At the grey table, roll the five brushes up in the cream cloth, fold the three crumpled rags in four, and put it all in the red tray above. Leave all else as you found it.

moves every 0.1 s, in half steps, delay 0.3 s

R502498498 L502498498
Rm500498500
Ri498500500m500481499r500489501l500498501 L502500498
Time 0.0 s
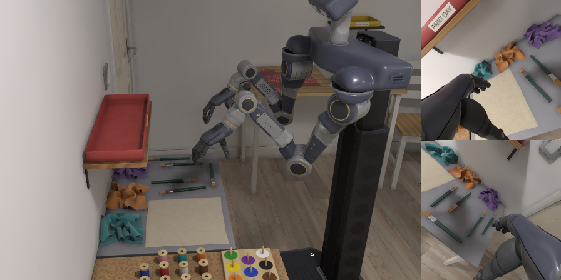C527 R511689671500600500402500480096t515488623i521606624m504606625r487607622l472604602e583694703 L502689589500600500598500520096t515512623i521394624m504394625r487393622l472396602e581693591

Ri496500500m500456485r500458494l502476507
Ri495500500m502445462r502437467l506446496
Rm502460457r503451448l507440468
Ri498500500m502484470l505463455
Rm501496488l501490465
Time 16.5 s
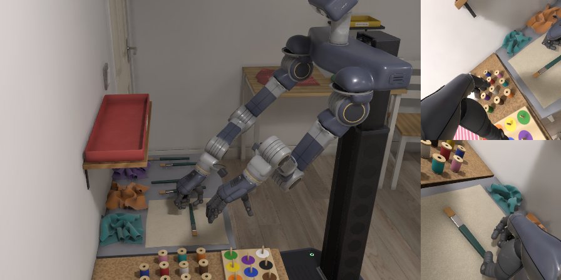C527 R482731573499600500411500454014t517526607i517568608m506543574r490540566l478539559e534683659 L515693511500600500600500509096t515512623i521394624m504394625r487393622l472396602e564691564

R492496535500466498500
R492496535500466498500
R494498538500466500500e490486535
R494498538500466500500
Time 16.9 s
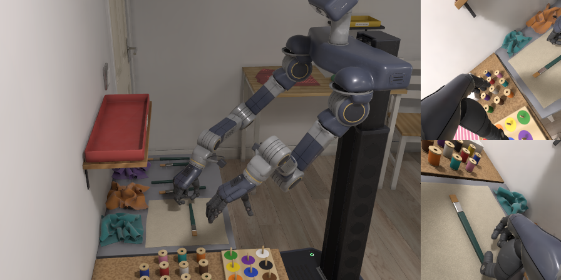C527 R480730581499600500429500430014t517526607i517568608m506543574r490540566l478539559e534683671 L515693511500600500600500509096t515512623i521394624m504394625r487393622l472396602e564691563

R492496535500466500500
R492496533500464500500
R492496535500464500500
R492496535500466500500
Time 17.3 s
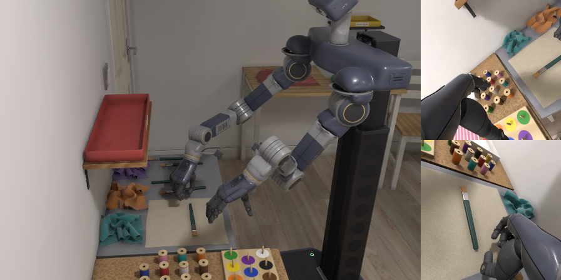C527 R478730589500600500449500414014t517526607i517568608m506543574r490540566l478539559e533681678 L515693511500600500600500509096t515512623i521394624m504394625r487393622l472396602e564691563

R492496535500466500500
R492496535500466500500
R494496536500466500500
R494496536500466500500t500499500
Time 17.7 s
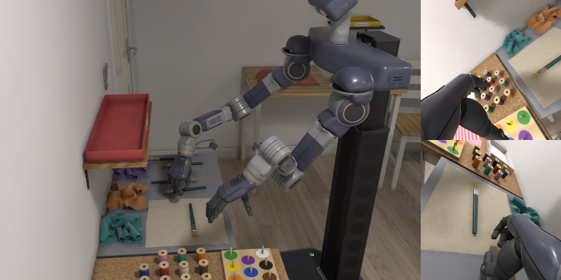C527 R476729595500600500470500405014t517526607i517568608m506543574r490540566l478539559e531679680 L515693511500600500600500509096t515512623i521394624m504394625r487393622l472396602e564691563

R492496535500466500500
R493498531502466500500
R495500528500470500500
R498506522500478500500
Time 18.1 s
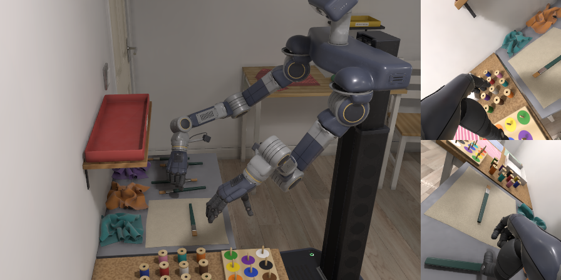C527 R474729603500600500496500400015t517526607i517568608m506543574r490540566l478539559e529676681 L515693511500600500600500509096t515512623i521394624m504394625r487393622l472396602e564691563

R498514516500486500500
R499522510500492500500
R502524504502496500500
R504524500
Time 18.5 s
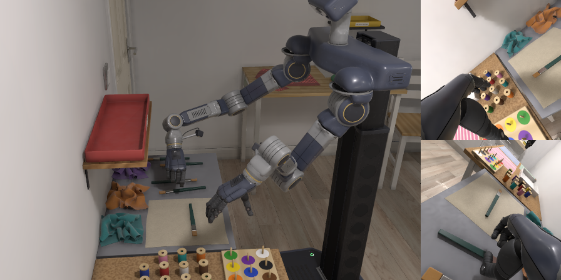C527 R472729609500600500518500402015t517525607i517568608m506543574r490540566l478539559e526673679 L515693511500600500600500509096t515512623i521394624m504394625r487393622l472396602e564691563

R502522500500500500500
R502518500e497496494
R502514500
R502510502
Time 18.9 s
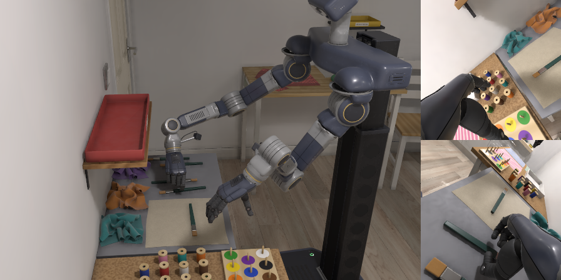C527 R472734610500600500522500402015t517525607i517568608m506543574r490540566l478539559e526673677 L515693511500600500600500509096t515512623i521394624m504394625r487393622l472396602e564691563

R502508500
R502506500
R502504500
hold
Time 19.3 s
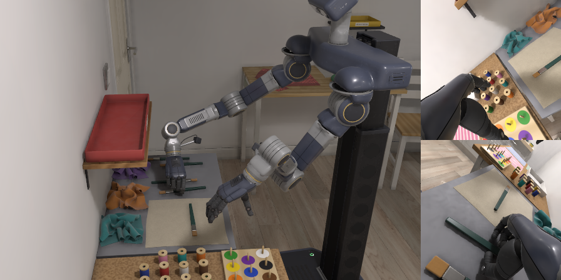C527 R472738610500600500522500402015t517525607i517568608m506543574r490540566l478539559e526673676 L515693511500600500600500509096t515512623i521394624m504394625r487393622l472396602e564691564

hold
Rt500504500i500496500
Rt500505500i500494500
Ri501494500
